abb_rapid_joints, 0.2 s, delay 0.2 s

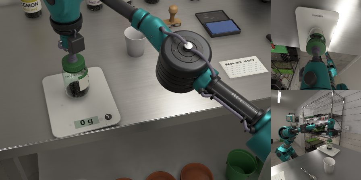R joints 132 17 -103 11 -78 102 -165, 623 -254 129, 0 0 -100, -36 -93 0, 0. Torso joints 381. Camera 208 182 637, 33 -61 -72, -86 -50 2
MoveAbsJ [132.0,17.4,-103.5,11.5,-78.4,102.0,-165.1], vmax, fine, tool0;
g_MoveTo 0.0;
Set_torso [381.0];

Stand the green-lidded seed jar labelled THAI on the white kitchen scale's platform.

MoveAbsJ [131.7,17.9,-103.4,12.3,-78.4,101.5,-164.7], vmax, fine, tool0;
